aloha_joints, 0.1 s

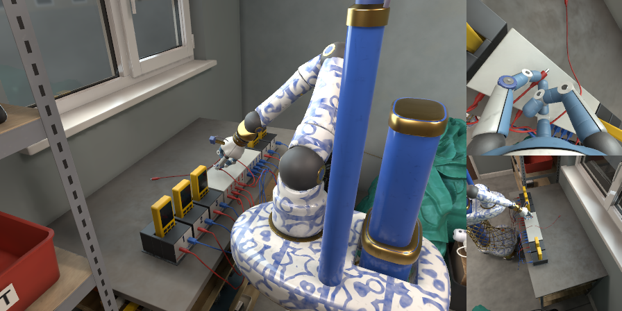R joints 100 48 64 133 67 -13 -45, 445 -241 887, 61 -1 -79, 14 -98 12, 13, tips 0 -14 145, -18 -10 95, -9 2 145. Torso joints 528. Base. Camera -123 696 1501, 42 -78 -47, -89 -46 -4
[1.742, 0.842, 1.114, 2.315, 1.166, -0.226, -0.792, 0.09, 0.000, -0.014, 0.145, -0.018, -0.010, 0.095, -0.009, 0.002, 0.145, 0.528, 0.000, 0.000, 0.000]

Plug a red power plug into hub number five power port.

[1.747, 0.916, 1.121, 2.317, 1.091, -0.282, -0.764, 0.00, 0.000, -0.002, 0.140, -0.018, -0.010, 0.096, 0.002, -0.012, 0.136, 0.528, 0.000, 0.000, 0.000]
